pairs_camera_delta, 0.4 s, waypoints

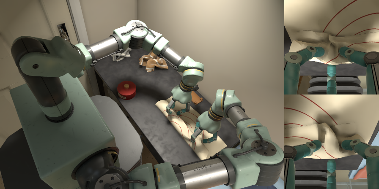R 247 187 920, -23 70 68, 9 71 -70, 44, tips 0 -30 146, 26 15 146, -26 15 147. L 152 74 1002, -23 69 68, 88 45 -16, 33, tips 0 25 146, 21 -12 146, -21 -12 146. Base. Camera 1732, 2 -60 -80

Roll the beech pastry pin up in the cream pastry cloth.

R: position x=+3 y=-2 z=+1 rotation rx=-6.7 ry=-7.5 rz=+5.5 grip=+1 thumb thumb_x=+0 thumb_y=+0 thumb_z=+0 index index_x=+0 index_y=+0 index_z=+0 middle middle_x=+0 middle_y=+0 middle_z=+0 | L: position x=+4 y=-2 z=+2 rotation rx=-6.7 ry=-7.8 rz=+5.7 grip=+11 thumb thumb_x=+0 thumb_y=+5 thumb_z=+0 index index_x=+5 index_y=-3 index_z=+0 middle middle_x=-5 middle_y=-3 middle_z=+0 | base forward=+0 left=+0 turn_left=+0.0
